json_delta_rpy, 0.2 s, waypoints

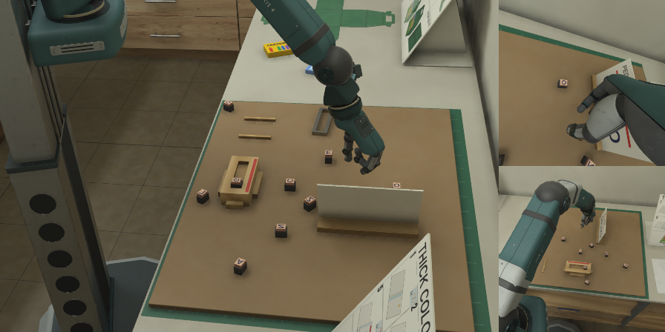R 605 -339 100, -13 33 -93, 60 -73 -34, 14, tips 15 26 124, 15 67 125, 7 44 75. Base. Camera 282 -1461 960, 7 80 -59, 99 -13 -6

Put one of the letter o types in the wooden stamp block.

{"arm": {"position": {"x": 29.0, "y": -2.0, "z": -6.6}, "rotation": {"roll": -8.7, "pitch": -2.6, "yaw": 14.2}, "thumb": {"thumb_x": 0.2, "thumb_y": 0.4, "thumb_z": 0.1}, "index": {"index_x": -0.5, "index_y": 0.0, "index_z": 0.1}, "middle": {"middle_x": 0.0, "middle_y": 0.0, "middle_z": 0.1}}}
